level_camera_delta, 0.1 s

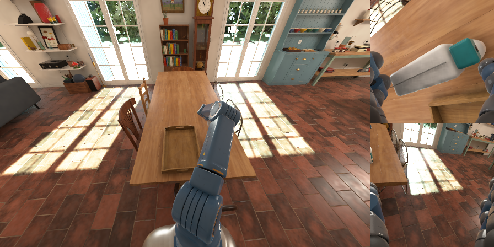R 413 492 -167, 37 7 93, 92 -20 -35, 115, tips 0 -72 116, 15 70 117, -15 70 117. L 233 662 717, 50 81 31, -25 48 -84, 101, tips 0 62 116, 15 -61 118, -15 -61 117. Camera 904, 0 67 74, 100 0 0

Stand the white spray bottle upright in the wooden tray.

L501499500503506508501t500500500i500500500m500501500
